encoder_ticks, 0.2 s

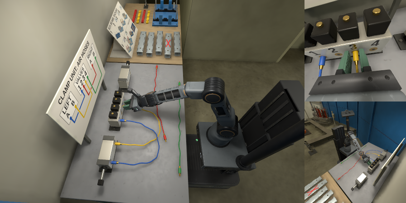R joints 13 24 102 124 12 50, 665 -109 75, 88 -3 -48, -3 -100 0, 24. Torso joints 356. Base. Camera 467 439 924, 4 -57 -82, -100 -4 -2
2199,2316,3212,3455,2185,2620,24,356,0,0,2048

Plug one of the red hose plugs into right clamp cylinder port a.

2203,2279,3237,3439,2175,2641,34,356,0,0,2048
